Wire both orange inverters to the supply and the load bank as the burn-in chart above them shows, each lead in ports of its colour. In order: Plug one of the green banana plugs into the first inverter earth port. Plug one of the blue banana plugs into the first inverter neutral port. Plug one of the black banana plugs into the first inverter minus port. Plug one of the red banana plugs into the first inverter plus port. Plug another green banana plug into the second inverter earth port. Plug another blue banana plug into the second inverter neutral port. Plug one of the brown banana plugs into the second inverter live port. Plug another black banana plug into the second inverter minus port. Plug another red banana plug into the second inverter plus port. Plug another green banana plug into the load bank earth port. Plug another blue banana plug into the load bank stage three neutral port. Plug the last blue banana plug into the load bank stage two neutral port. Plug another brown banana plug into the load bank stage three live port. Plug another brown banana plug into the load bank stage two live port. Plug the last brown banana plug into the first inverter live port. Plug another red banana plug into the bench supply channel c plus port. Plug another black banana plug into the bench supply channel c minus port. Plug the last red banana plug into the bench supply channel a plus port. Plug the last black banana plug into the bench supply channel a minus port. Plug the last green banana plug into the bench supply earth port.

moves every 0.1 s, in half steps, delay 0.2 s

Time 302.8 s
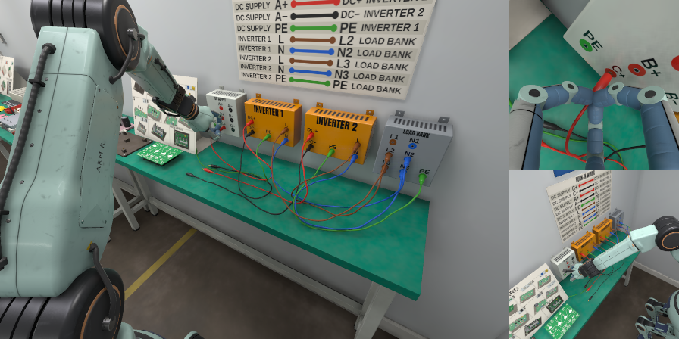C536 R462601454537574556592479467000t500491633i505503631m492506633e445509346

R511502515
R512502517
R513502519
hold
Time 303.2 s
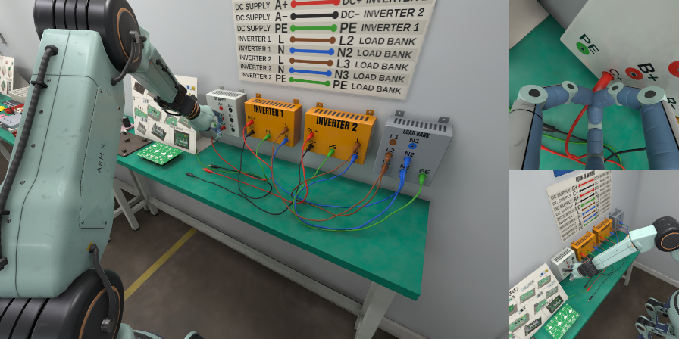C536 R462601455537574556592479467000t500491633i504503631m492506633e445510347

R511502515
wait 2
R506502508t500509492i492494492m514491488
R503502500t500500497i502500499m504497495
R501502498t500494500i509504502m496501499
